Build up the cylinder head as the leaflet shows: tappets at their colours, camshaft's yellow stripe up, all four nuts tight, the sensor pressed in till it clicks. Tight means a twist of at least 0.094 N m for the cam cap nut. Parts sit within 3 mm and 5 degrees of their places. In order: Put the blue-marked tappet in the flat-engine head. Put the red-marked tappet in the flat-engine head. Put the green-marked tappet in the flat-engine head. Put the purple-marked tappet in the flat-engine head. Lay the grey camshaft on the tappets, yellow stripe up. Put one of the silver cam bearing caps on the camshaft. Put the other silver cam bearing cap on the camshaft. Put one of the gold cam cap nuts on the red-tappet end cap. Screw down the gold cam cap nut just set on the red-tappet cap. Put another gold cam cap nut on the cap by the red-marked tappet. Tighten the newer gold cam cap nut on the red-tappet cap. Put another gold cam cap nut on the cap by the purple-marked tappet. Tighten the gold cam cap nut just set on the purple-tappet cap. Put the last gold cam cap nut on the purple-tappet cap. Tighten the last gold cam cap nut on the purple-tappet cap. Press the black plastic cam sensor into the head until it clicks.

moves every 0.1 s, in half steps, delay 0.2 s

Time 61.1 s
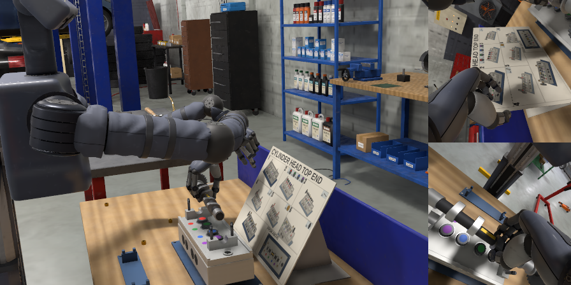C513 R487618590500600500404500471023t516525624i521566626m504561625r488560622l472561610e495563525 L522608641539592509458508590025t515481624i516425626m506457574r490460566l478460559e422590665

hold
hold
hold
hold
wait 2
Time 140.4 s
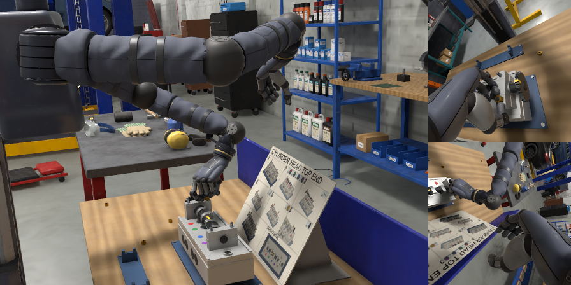C513 R540550586532592523435504576044t515517624i521576626m504576625r488577622l473578610e501516495 L488628611500600501568499573008t517470606i518437608m507455562r490459557l478458551e440551651

L501500504499394498500l500500501
L500500503499394498500m500500505r500501503l500500503e418506564
L500500500499396498500r500500502
L500500500499404498500r500500502
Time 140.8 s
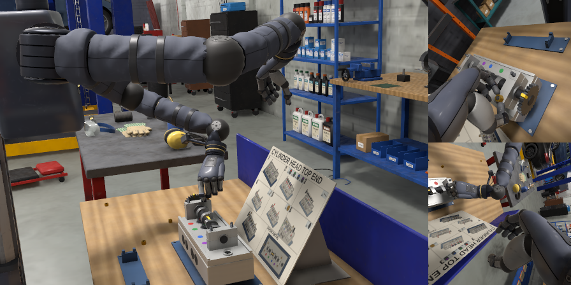C513 R540550587532592523435504576044t515517624i521576626m504576625r488577622l473578610e501516495 L488628612500600501507499600008t517470606i518437608m507456565r490459559l478459552e424553664

L498500501499412498500
L497500500499418498500r500501501l501501501e439524510
L499500498499420498500m500500501r500500502e426560484
L499500498499416498500m500500503r500500502l500500501e418586457
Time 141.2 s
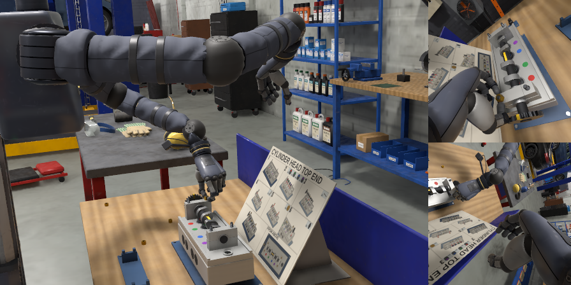C513 R540550586532592523435504576044t515517624i521576626m504576625r488577622l473578610e501515495 L488628613499600501436499577008t517470606i518436608m507456569r490459561l478459555e411554671

L496502501502412499500r500500502l500500501e427588443
L498500504502426499500t500496501i500505500m499500504r500501504l501501504
L501498502502462499500
L503500500502494499500i500506500
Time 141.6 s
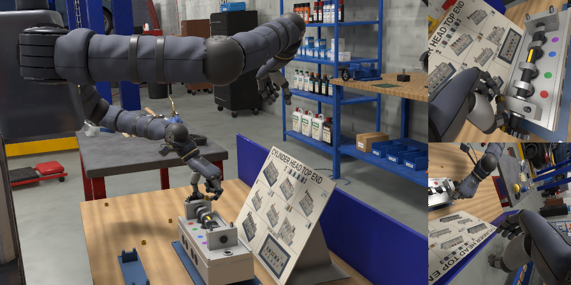C513 R540550586532592523435504576044t515517624i521576626m504576625r488577622l473578610e501516495 L488628613500600499404500529007t517469606i518437608m507456572r490460564l478460557e397570661

L501502502501506502500t500501500i501506500m500500501l500500501
L501502502501508502500t501502499i501506499
L500502500500508500500t501498498i501503498
L497502500500524500500t501489494i502509493m500500498r500500498l500500498
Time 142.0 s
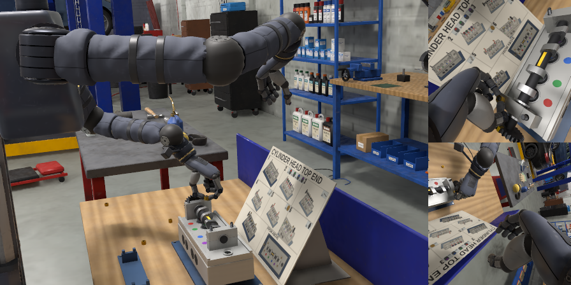C513 R540550587532592523435504576044t515517624i521576626m504576625r488577622l473578610e501515495 L488628613500600500404500527003t517468607i518442609m506457574r490460566l479461560e397570661

L498502497500556500500t501481490i503515489m500500497r500500497
L499500498500580500500t502480489i504519487m500500497l501500497
L499500498498586501500i504520486m500500497r500500497l501500497
L499500498500586500500t502480488m500500497r500500497
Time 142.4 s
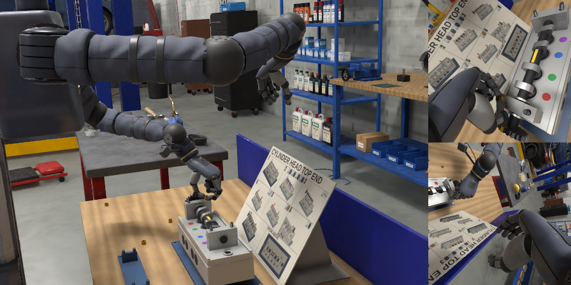C513 R540550587532592523435504576044t515517624i521576626m504576625r488577622l473578610e501515495 L488628613500600500420500560001t518466606i519442608m506456571r491460564l479461558e403563667

L499500498500590500500t502480488m500500497l500500498e554488485
L499500498500592500500m500500497r500500497l500500498
L499500498498588501500
L499500498498580501500m500500497r499500497l500499498
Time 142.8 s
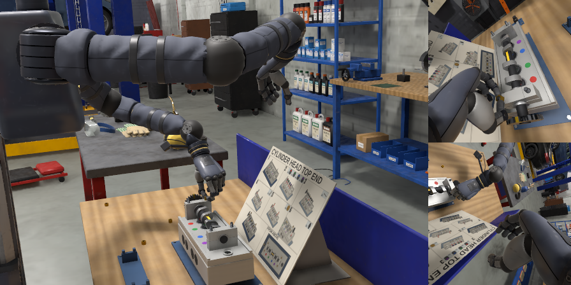C513 R540550586532592523435504576044t515517624i521576626m504576625r488577622l473578610e501515494 L488628612500600501465499594001t518466606i518442608m506456568r491460561l479461555e415559665

L499500498500566500500
L497500500500556500500i505521485m500500497r500499498l500499498
L497500500500552500500
L497500500500552500500
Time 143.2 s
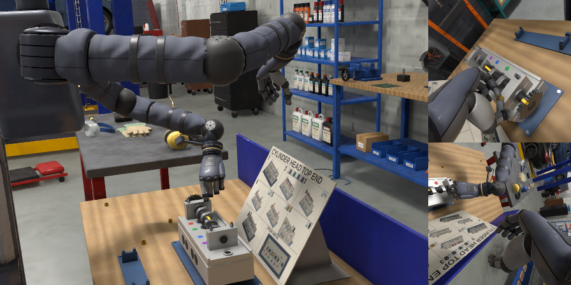C513 R540550586532592523435504576044t515517624i521576626m504576625r488577622l473578610e501515495 L488628612500600500519500598001t518465606i518442609m506456565r490460558l479460553e427558658

L497500500502552499500m500499499r499499499l500499499
L497500500502552499500
L496500501500550500500
L496500501500550500500m500499500r500498499e536484472
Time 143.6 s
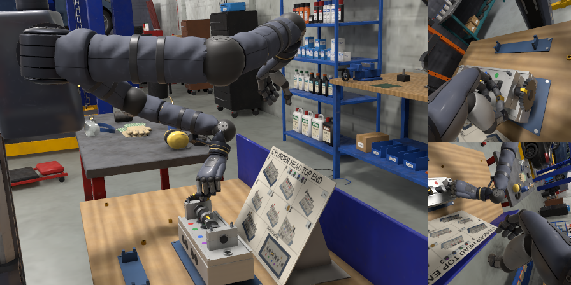C513 R540550586532592523435504576044t515517624i521576626m504576625r488577622l473578610e501515495 L488628611500600500554500584001t518466606i518442609m506456563r490459557l478459551e435556651

L496500501500552500500
L496502501500552500500
L495502504503552500500
L495502504503552500500
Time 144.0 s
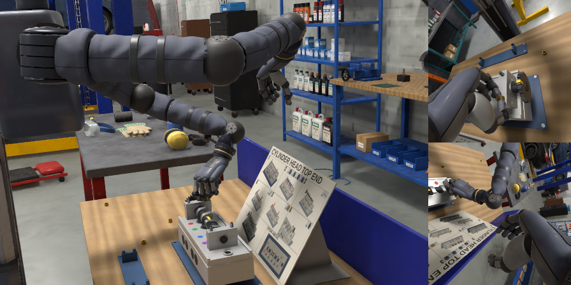C513 R540550586532592523435504576044t515517624i521576626m504576625r488577622l473578610e501515494 L488628611500600499581500558002t521466607i518442609m506455563r490457556l478459551e442553645

L495502504500552500500
L495502504500546500500t498486492i503515490
L497502502502532499500t500497498i501504498
L498502501502518499500t500501500i500499500
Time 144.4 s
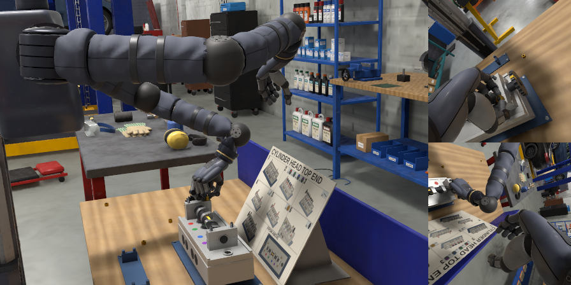C513 R540550586532592523435504576044t515517624i521576626m504576625r488577622l473578610e501515495 L487628611500600500598500521003t521466607i518442609m506455563r490457556l478459551e446552640

Lt501503500i499497500
Lt500504500i499495500
Lt500506500i499492500m500500501r500500501l500500501
Lt498505501i499492500m500501505r500500503l500500503
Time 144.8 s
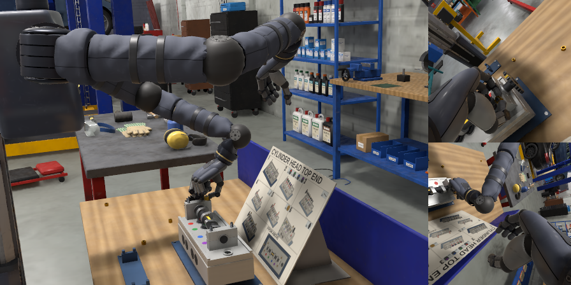C513 R540550587532592523435504576044t515517624i521576626m504576625r488577622l473578610e501515495 L487628612500600500599500513005t521468606i518441609m506455563r490457556l478459551e447551639

Lt497501500i499493499m500502507r500501503l500501503
Lt497499500m500502508r500502506l501502505
L500490500500498500500i500499499m500500506r500501504l500501503
L500478500500496500500i500502500m500500504r500500504l500500503
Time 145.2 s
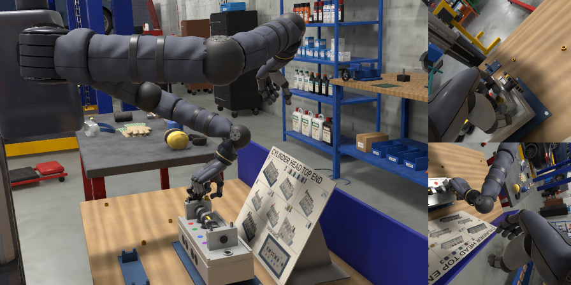C513 R540550586532592523435504576044t515517624i521576626m504576625r488577622l473578610e501515495 L487628611500600500599500513013t519472607i517432608m506457570r490459560l478460555e447551639

L500474500500488500500t499500500r500500502l500500502
L498478501500476500500t499501500m500500502r500500502
L498482504500468500500m500500501r500500502
L495484507500464500500r500500502l501500501e485496532
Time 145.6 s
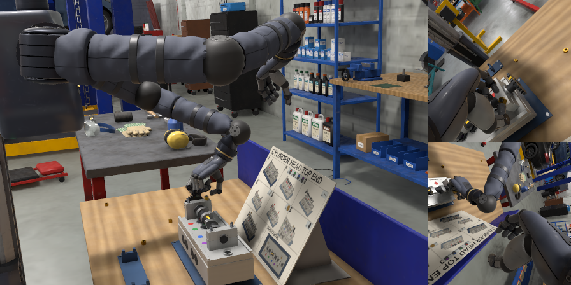C513 R540550586532592523435504576044t515517624i521576626m504576625r488577622l473578610e501515495 L487624611500600501598500519012t518472607i517433608m506457573r490459564l478460558e446550642

L495484509498462501500
L493484511499460498500r500501501
L491486512499460498500l500501501
L491486512500462500500
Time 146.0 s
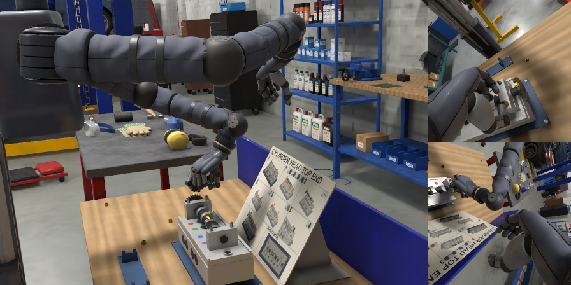C513 R540550586532592523435504576044t515517624i521576626m504576625r488577622l473578610e501515495 L486620613500600500588500548013t517473607i517433608m506457574r490459566l479460559e441550650

L490488513498462501500
L490490513498462501500
L490492516500462500500
L491492515500462500500
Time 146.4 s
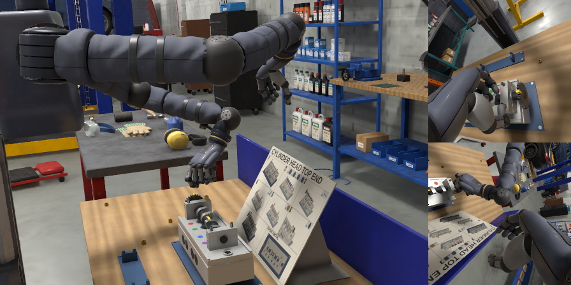C513 R540550586532592523435504576044t515517624i521576626m504576625r488577622l473578610e501515495 L484618616500600500573500569013t517473607i517433608m506457574r490460566l479461560e434551657

L490494516500460500500e462498535
L488496514500460500500e460496537
L490494516500462500500
L490494516499462498500
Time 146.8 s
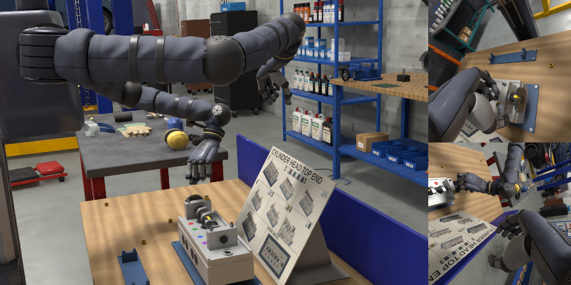C513 R540550586532592523435504576044t515517624i521576626m504576625r488577622l473578610e501516495 L482616619500600501547500588013t517473607i517433608m506457574r490460566l479461560e426551665

L490496516499462498500
L490498516500462500500
L490498516500462500500
L488498514500462500500
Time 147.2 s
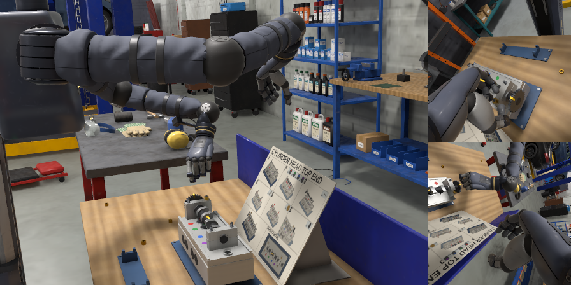C513 R540550587532592523435504576044t515517624i521576626m504576625r488577622l473578610e501516495 L480616622500600500523500597013t517473607i517433608m506457574r490460566l479461560e416551671

L488500514500462500500
L490500516500462500500
L490500516500462500500
L490500516499460498500
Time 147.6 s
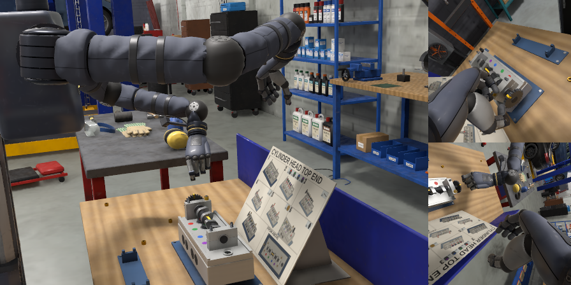C513 R540550586532592523435504576044t515517624i521576626m504576625r488577622l473578610e501516495 L478615625500600501495499600013t517473607i517433608m506457574r490460566l479461560e407550675

L490500513499460498500
L488500514500462500500
L490500516500462500500
L491500515500462500500e466482514
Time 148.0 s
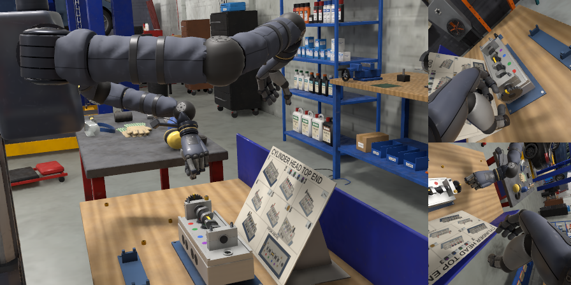C513 R540550587532592523435504576044t515517624i521576626m504576625r488577622l473578610e501516495 L475615629500600500463500593013t517473607i517433608m506457574r490460566l479461560e398548679

L490502513500462500500e467482513
L490502516500462500500e469484512
L488504514500462500500
L488504514500462500500
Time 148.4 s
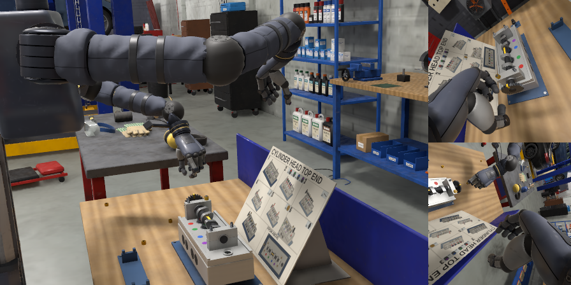C513 R540550587532592523435504576044t515517624i521576626m504576625r488577622l473578610e501515495 L474616632500600500441500581013t517473607i517433608m506457574r490460566l479461560e391545681

L488504514500462500500
L490504516500460500500
L491504515500460500500
L491504515502462499500
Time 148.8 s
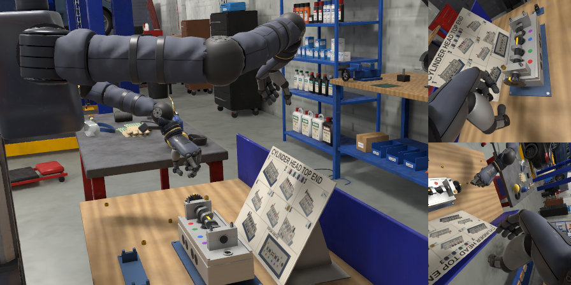C513 R540550587532592523435504576044t515517624i521576626m504576625r488577622l473578610e501515495 L471617636499600500418500558013t517473607i517433608m506457574r490460566l479461560e384543683

L490504516502462499500
L490504516500460500500
L490506516500460500500
L490508516500460500500
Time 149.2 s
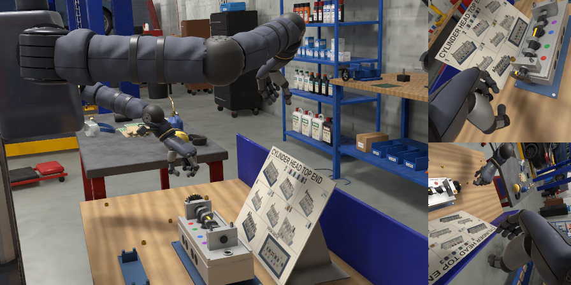C513 R540550586532592523435504576044t515517624i521576626m504576625r488577622l473578610e501515495 L469617639500600500405500532013t517473607i517433608m506457574r490460566l479461560e379544682

L488508514500462500500
L490508516500462500500
L490508516500462500500
L488510517500460500500
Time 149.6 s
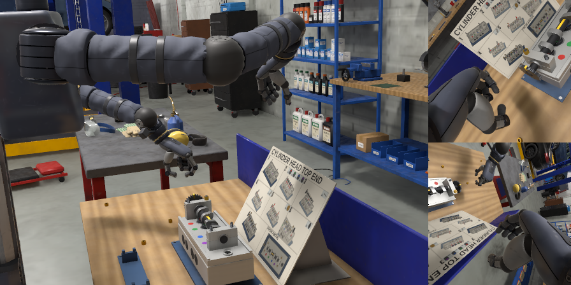C513 R540550587532592523435504576044t515517624i521576626m504576625r488577622l473578610e501515495 L467619642500600500400500508013t517473607i517433608m506457574r490460566l479461560e374547680

L488510517500460500500
L488512517501462502500
L488512517501462502500
L486514518500462500500
